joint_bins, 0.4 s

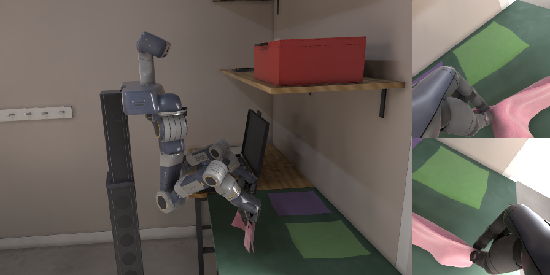R joints 79 -4 -20 124 28 -94 -28, 313 -386 146, 6 15 -99, 94 -35 0, 0, tips 15 35 125, 17 49 125, 6 44 68, -10 42 60, -22 40 55. L joints -48 30 -15 85 -11 -80 44, 379 -212 145, -6 -16 -99, -94 35 0, 0, tips 15 -37 125, 17 -51 126, 6 -45 64, -10 -43 57, -22 -42 52. Torso joints 660. Base. Camera -85 -1339 721, 25 94 -25, 96 -26 -4

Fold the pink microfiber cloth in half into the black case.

126 143 128 134 136 111 137 0 128 128 128 128 128 128 128 128 128 128 128 128 128 128 128 124 133 127 138 122 110 136 0 128 128 128 128 128 128 128 128 129 128 128 128 128 128 128 128 128 128 128
